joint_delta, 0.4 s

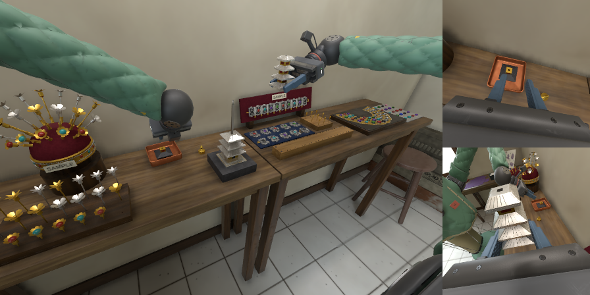R joints -4 107 7 105 -9 75 -85, 614 -468 1066, -1 91 -42, 100 1 0, 53. L joints 129 9 -122 116 -112 65 115, 723 -118 919, 72 3 -70, 4 -100 0, 40. Torso joints 459. Camera 140 -44 1238, 76 -35 -55, -42 -91 0

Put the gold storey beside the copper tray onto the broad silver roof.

R501499499500500501500490 L455507461447456465482500
